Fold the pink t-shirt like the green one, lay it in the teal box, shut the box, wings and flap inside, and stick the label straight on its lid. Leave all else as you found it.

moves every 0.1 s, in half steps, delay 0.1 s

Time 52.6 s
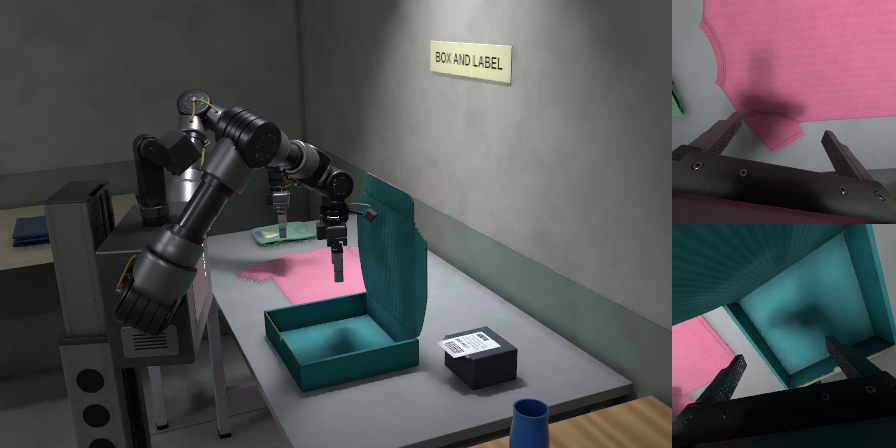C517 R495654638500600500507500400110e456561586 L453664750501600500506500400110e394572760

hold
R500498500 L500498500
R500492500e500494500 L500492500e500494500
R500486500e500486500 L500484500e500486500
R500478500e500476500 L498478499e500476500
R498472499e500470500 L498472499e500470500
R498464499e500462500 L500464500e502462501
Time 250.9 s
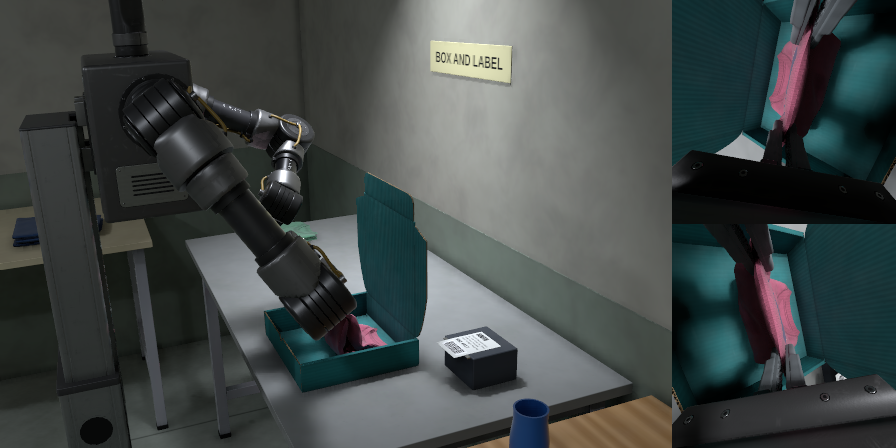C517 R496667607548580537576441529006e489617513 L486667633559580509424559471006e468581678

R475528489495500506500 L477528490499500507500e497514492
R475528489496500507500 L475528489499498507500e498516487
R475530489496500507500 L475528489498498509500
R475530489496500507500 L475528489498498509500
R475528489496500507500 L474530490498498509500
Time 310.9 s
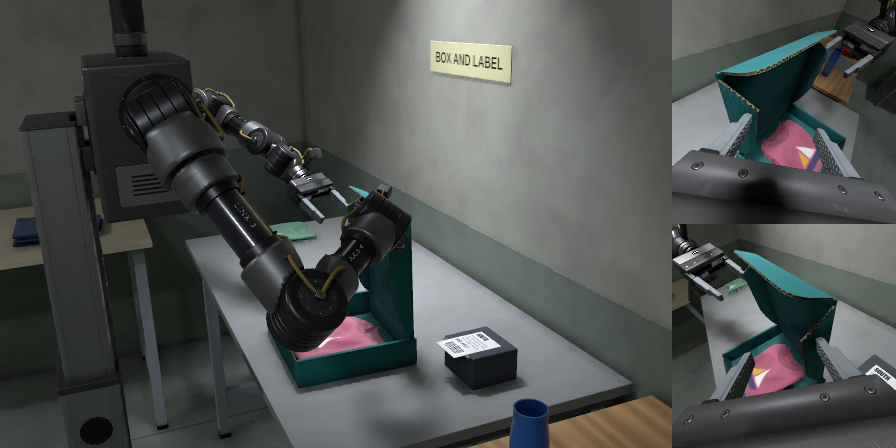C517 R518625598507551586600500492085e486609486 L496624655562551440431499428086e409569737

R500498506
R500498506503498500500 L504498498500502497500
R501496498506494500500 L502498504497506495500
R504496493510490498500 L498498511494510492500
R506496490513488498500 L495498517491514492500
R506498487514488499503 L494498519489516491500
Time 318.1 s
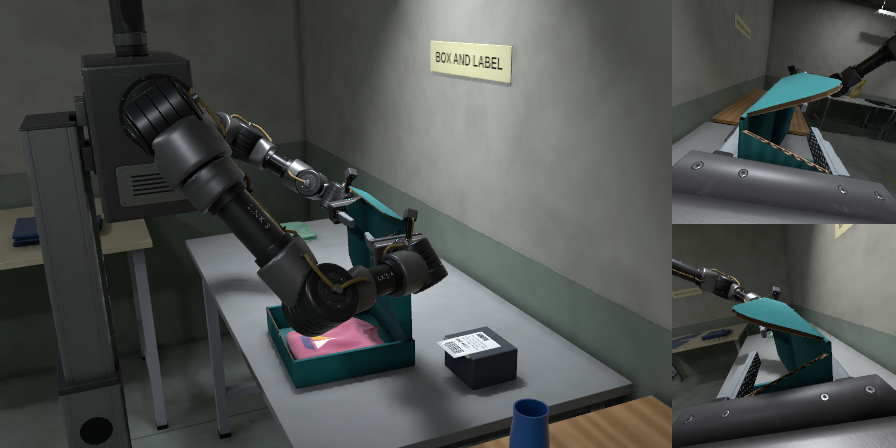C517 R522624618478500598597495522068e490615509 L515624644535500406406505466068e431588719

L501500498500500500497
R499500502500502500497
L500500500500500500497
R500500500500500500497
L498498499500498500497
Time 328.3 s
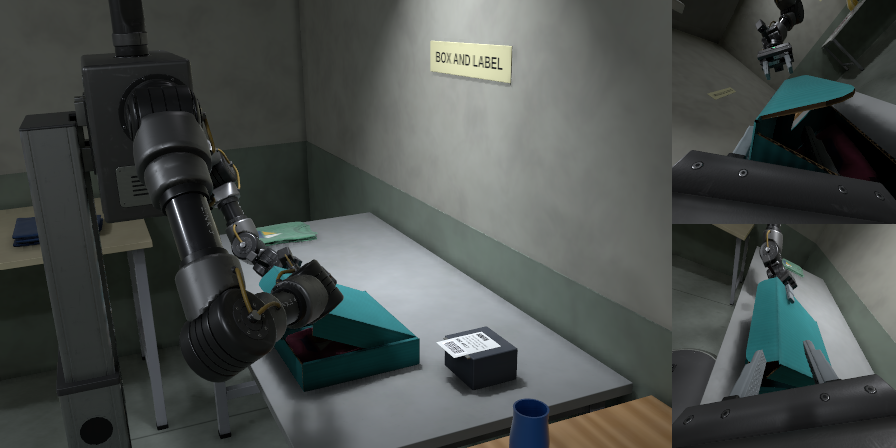C517 R480645582493546588574443536049e461605462 L472660627539494408462590478050e412608712

R481494531479512511500
R482496530479512511500
R484498531478512510497
R486500531479510508500
R488504529481510510500
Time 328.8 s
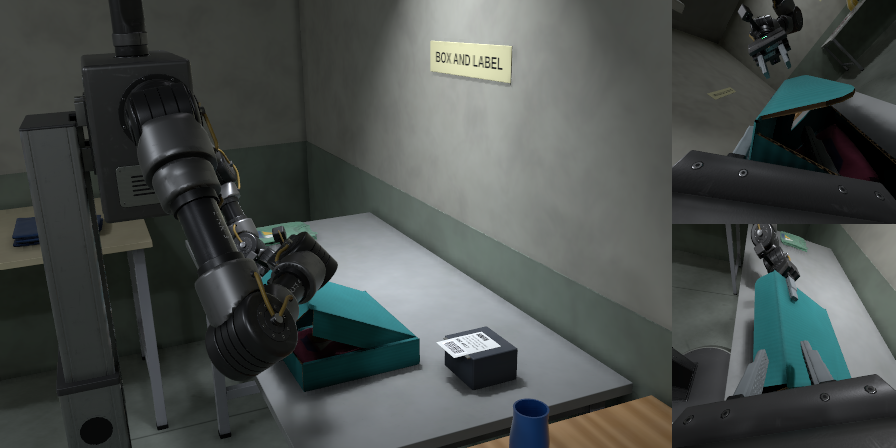C517 R476644589497560580582455537046e468611472 L472660627539494408462590478050e412608712

R486510531481510510500
R486514531481510510497
R486516531482510508500
R489518528483508507500
R490518526488506505500
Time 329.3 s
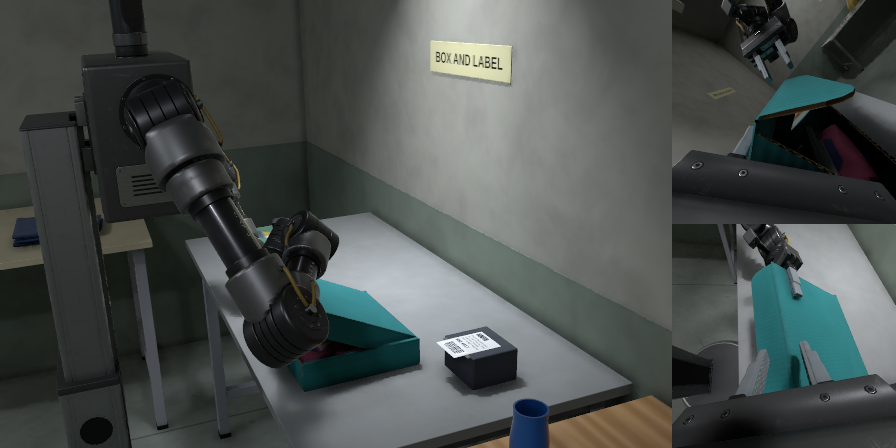C517 R472647597498573569588469535043e478616488 L472660627539494408462590478050e412608712

R495520524
R497526521
R500524516
hold
hold
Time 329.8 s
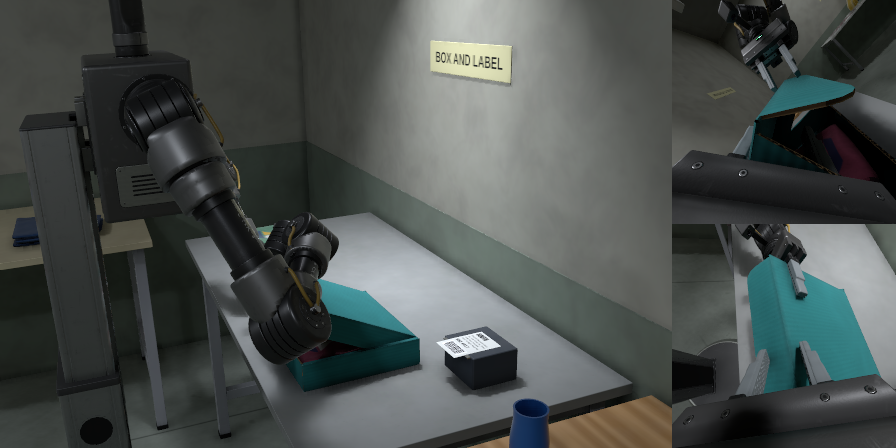C517 R471652602498575566590472534043e479619497 L472660627539494408462590478050e412608712

R500500500
hold
L500500500499500502516
hold
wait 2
L499500502
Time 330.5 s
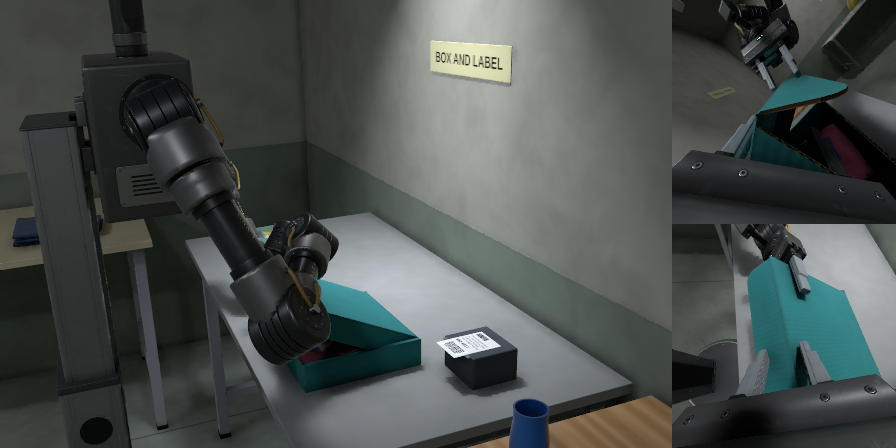C517 R471652603498575566590472534043e479619497 L472660627539494408462590478066e412608712

L494500513e502496504
L488502529
L484502539
L482504542
L480502544
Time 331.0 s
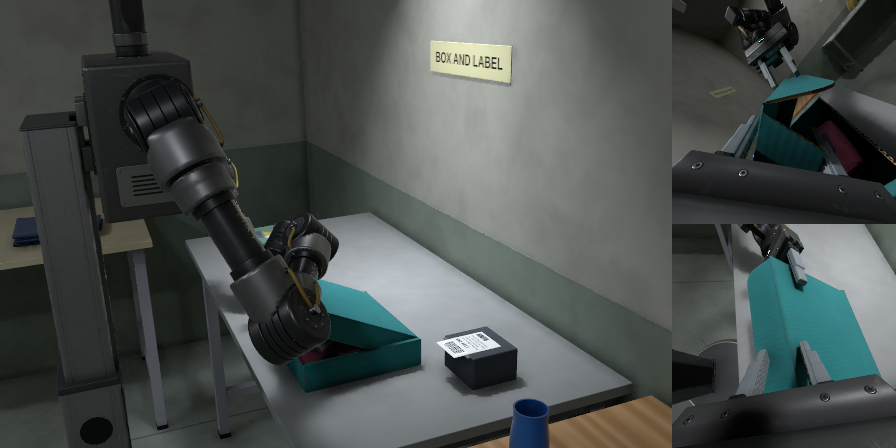C517 R471652602498575566590472534043e478619497 L470660633539494408462590478066e411606714

L480502547
L478502552
L477504557
L478504552
L484502542503500500500
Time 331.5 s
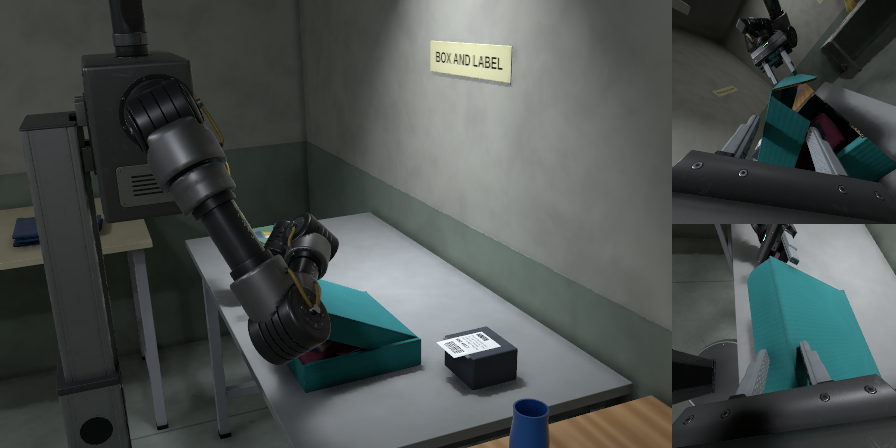C517 R471652602498575566590472534043e479619497 L465661644539494408461590478066e405604718

L496496529513502501500
L508486518524504500503
L522476511530504499500
L531468514531504501500
L538464517533504502500
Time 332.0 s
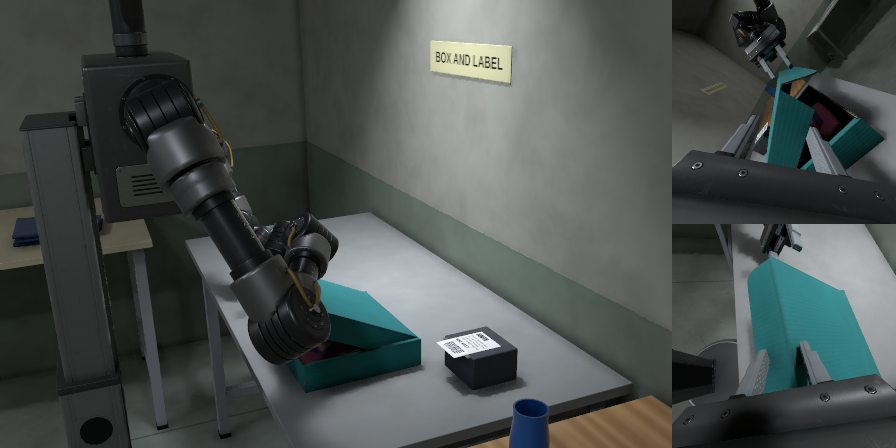C517 R471652603499575566590472534043e478619497 L465659651538506408461592490066e406594726

L544462520533504502500
L547468520533506502500e543420524
L546476517533506502500
L548488512534504501500
L549498505534504501503e534464501
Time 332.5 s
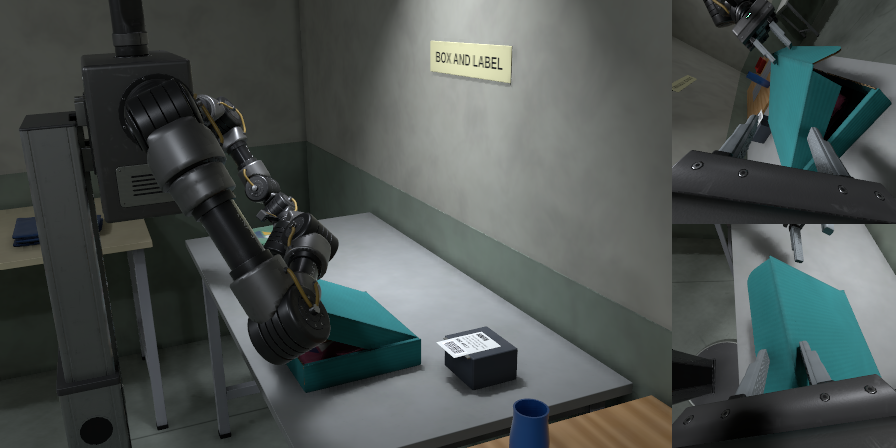C517 R471652603498575566590472534043e478619497 L477651656534535413460589520069e416574733

L552502495533504502500
L559504488533504502504
L565508477533504502500
L569512470533504502500
L571514464533504502500
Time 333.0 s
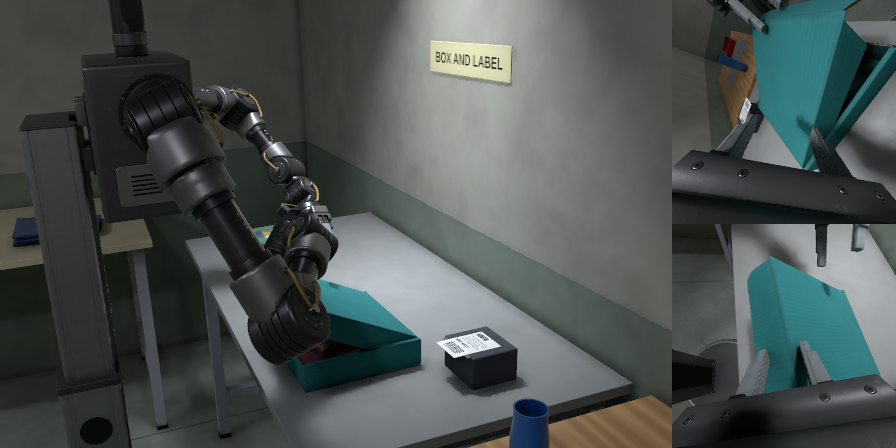C517 R471652603499575566590472534043e478619497 L491652653530558425460580546073e428567731

L571514461534504501500
L570514460534502501500
L567516460533502502503
L565516462533502502500
L563516465533504502504
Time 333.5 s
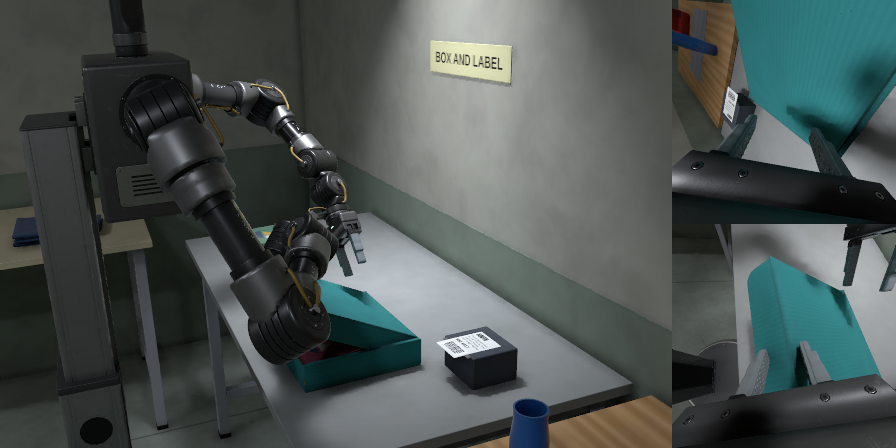C517 R471652603498575566590472534043e478619497 L506655645528576441461565565073e449562717

L560520468531504501500
L560522468528504501500e568486410
L560524468528502501500
L560526468526502501500
L557532468526502501500
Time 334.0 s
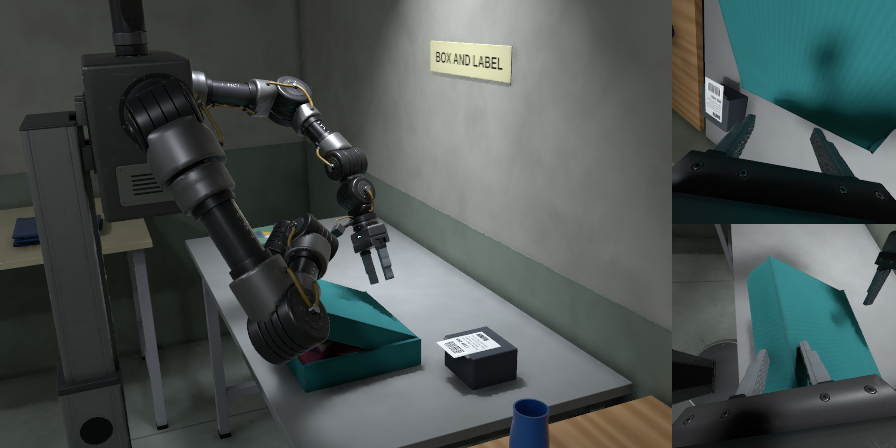C517 R471652603498575566590472534043e478619497 L524661636525590464463544582077e468559695

L555534471526502501503
L545536476524502500500
L533536481523502501500e517534414
L519538487520502502500e507538429
L508542494516502500500e499542446
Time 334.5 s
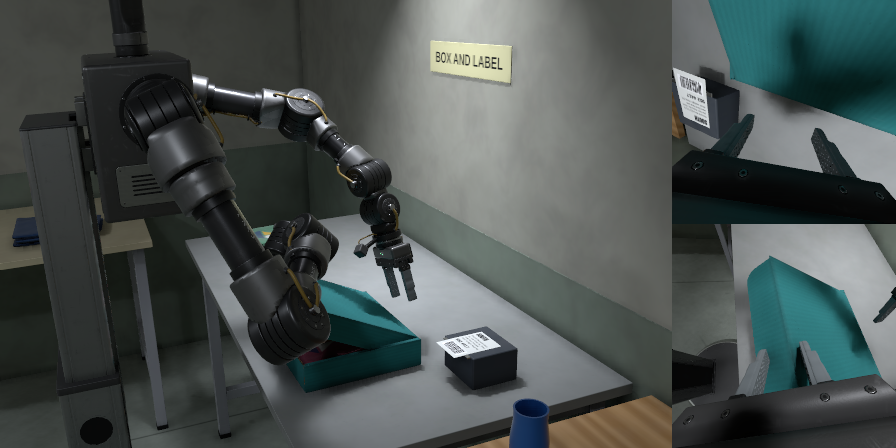C517 R471652602498575566590472534043e478619497 L535670630524595482464526590080e476565671

L501546498e492546464
L496550499e490548475
L494550500
L491548498
L490546496e483544483
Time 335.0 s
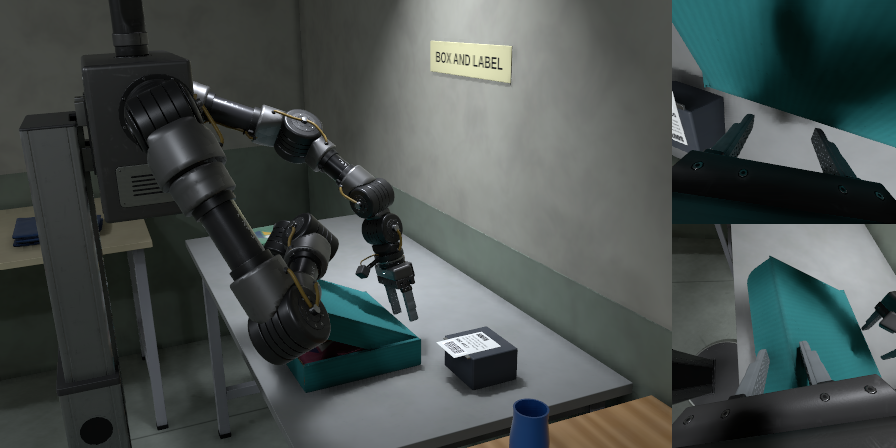C517 R471652602499575566590472534043e478619497 L535680629523596487465521591080e475576661

L486538495
L490522496
L496508499
hold
hold
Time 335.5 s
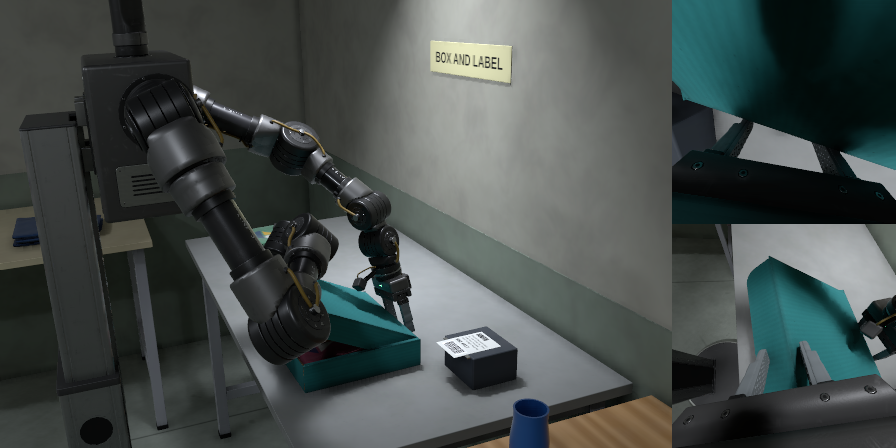C517 R471652602498575566590472535043e478619497 L533688628524596487465521591080e472582658

L498502499500498500500
hold
hold
R502502501502500494497
R502504501505500488500
R499504502506500484494
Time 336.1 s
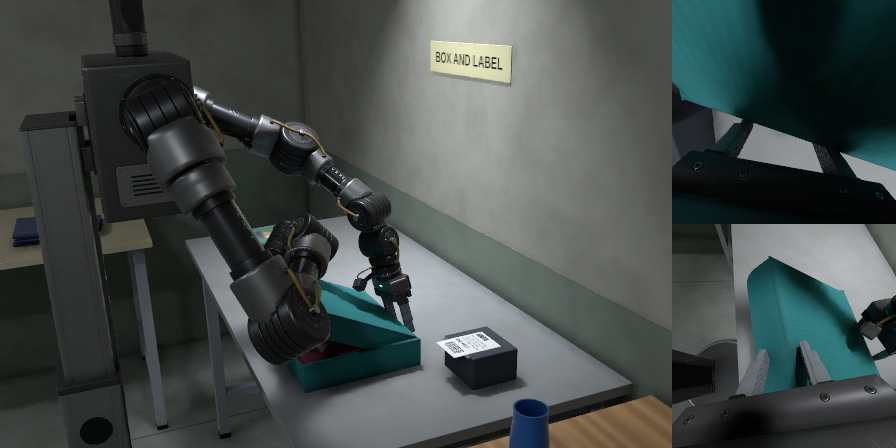C517 R471652602499575566589471535043e478620497 L533688628524596487465521591080e472582658

R499504502507500483495
R499506502506500481500 L498500499
R502508501507500480500
R502508501508500478500
R502510501508502478500
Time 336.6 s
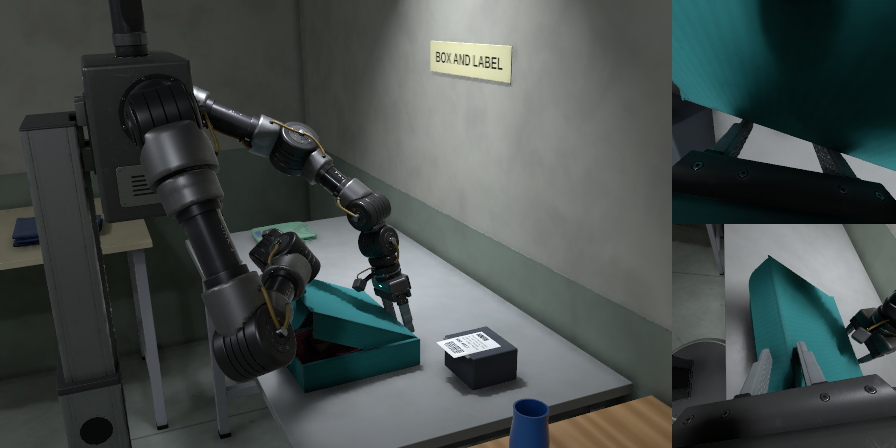C517 R471654603509571570584456533035e463625491 L533688628524596487465521591080e472582658

R503512500508502478500
R503516500508502478500
R504518501508502478500
R504518501508502478500
R504518501508502478500
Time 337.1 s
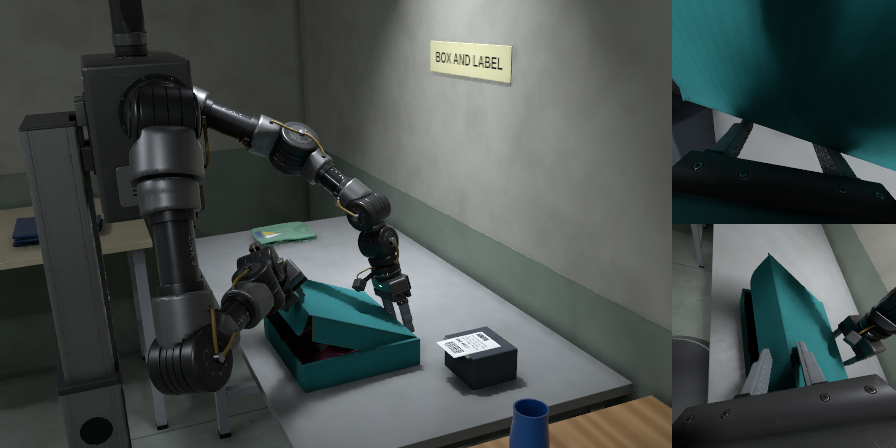C517 R471656603520564574576442530035e439629488 L533688628524596487465521591080e472582658

R504518501510502479500
R504520501509500481500
R506520502507502483500
R504520501505502486500
R502520501503502487497
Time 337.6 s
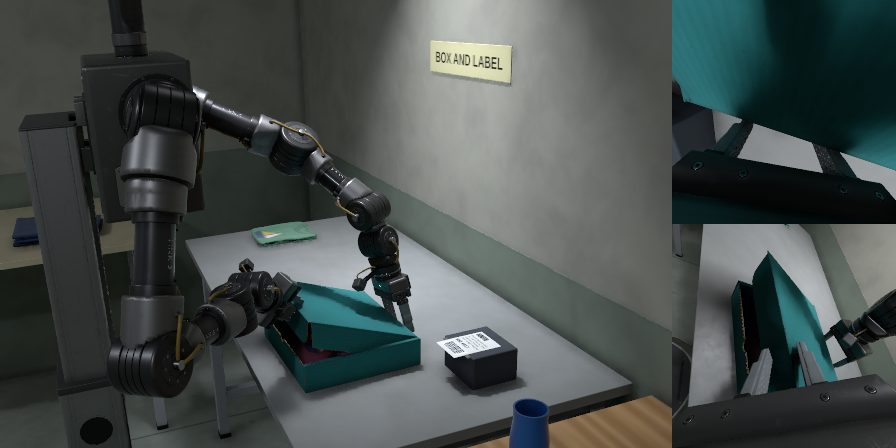C517 R471661602530554578564428525035e425628487 L533688628524596487465521591080e472582658

R502520501505502488496
R502518501504502490509
R503516500504500490500
R502516501504500493500
hold
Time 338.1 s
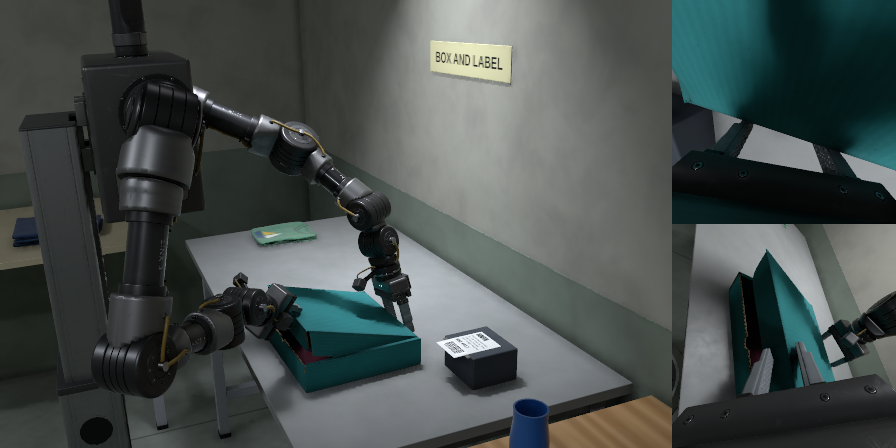C517 R470666602535549580558421523035e420628488 L533688628524596487465521591080e472582658

R504504501
hold
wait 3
R502506501
R500510500
R499512502
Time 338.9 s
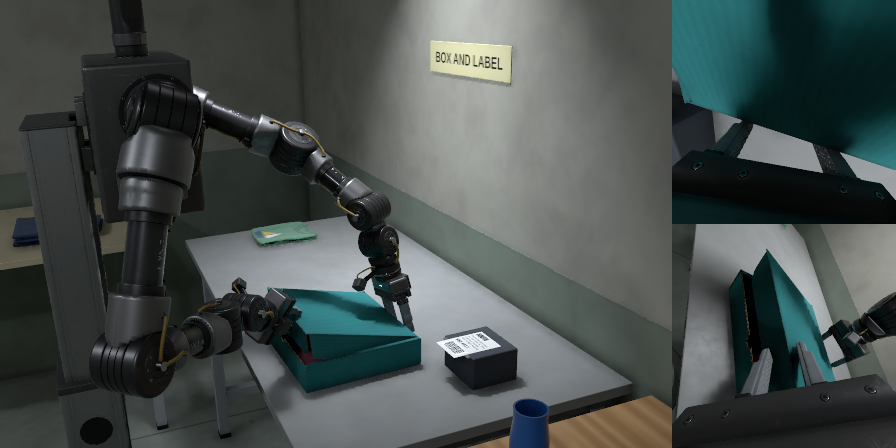C517 R470667602536547580556420522035e419628488 L533688628524596487465521591080e472582658

R499512502
R497516500
R497516500
R497516500
R497514500
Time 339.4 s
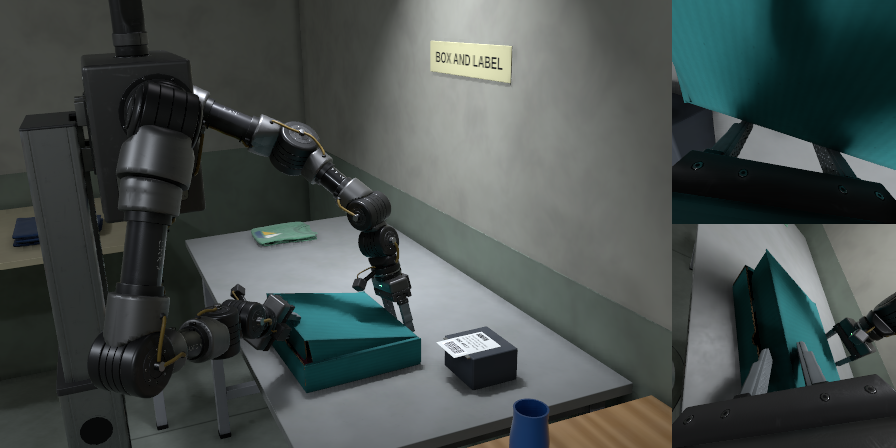C517 R469671602536547580556420522036e418628488 L533688628524596487465521591080e472582658

R497514500
R497512500
hold
hold
hold
